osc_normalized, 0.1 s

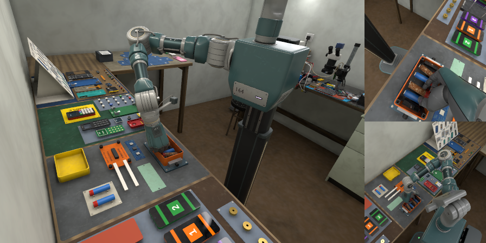R 323 -206 39, -31 -42 -85, 16 86 -48, 10, tips 15 28 125, 16 63 125, 6 44 75, -10 40 67, -21 39 59. Base. Camera 792 325 591, -64 -57 -52, -70 71 8

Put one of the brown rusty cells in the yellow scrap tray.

[0.000, -0.015, -0.003, 0.000, 0.000, 0.000, 0.75, 0.000, 0.000, 0.000, -0.003, 0.007, -0.002, 0.000, 0.000, 0.000, 0.000, 0.000, 0.000, 0.000, 0.000, 0.000, 0.000, 0.000, 0.000]
